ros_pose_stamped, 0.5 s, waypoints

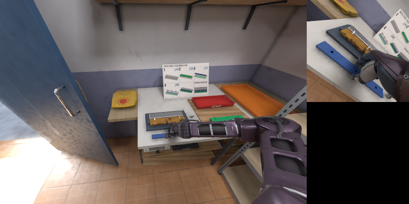R 483 -171 16, 1 3 -100, 100 -1 1, 19, tips 12 25 105, 20 56 105, 5 57 105, -9 35 48, -18 35 43. Base. Camera 137 -15 555, 78 -11 -62, -14 -99 0
pose: {position: {x: 0.4830, y: -0.1705, z: 0.0164}, orientation: {x: -0.712, y: -0.702, z: -0.013, w: 0.005}}
gripper: {position: 0.0194}
thumb: {thumb_x: 0.0121, thumb_y: 0.0245, thumb_z: 0.1046}
index: {index_x: 0.0197, index_y: 0.0564, index_z: 0.1055}
middle: {middle_x: 0.0050, middle_y: 0.0566, middle_z: 0.1050}
ring: {ring_x: -0.0088, ring_y: 0.0354, ring_z: 0.0476}
little: {little_x: -0.0181, little_y: 0.0347, little_z: 0.0431}
base: {forward: 0.0000, left: 0.0000, turn_left: 0.000}

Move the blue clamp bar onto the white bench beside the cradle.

pose: {position: {x: 0.4832, y: -0.1701, z: 0.0121}, orientation: {x: -0.712, y: -0.702, z: -0.013, w: 0.005}}
gripper: {position: 0.0057}
thumb: {thumb_x: 0.0126, thumb_y: 0.0275, thumb_z: 0.1036}
index: {index_x: 0.0197, index_y: 0.0550, index_z: 0.1050}
middle: {middle_x: 0.0050, middle_y: 0.0556, middle_z: 0.1045}
ring: {ring_x: -0.0088, ring_y: 0.0349, ring_z: 0.0470}
little: {little_x: -0.0178, little_y: 0.0347, little_z: 0.0432}
base: {forward: -0.0001, left: 0.0000, turn_left: 0.000}
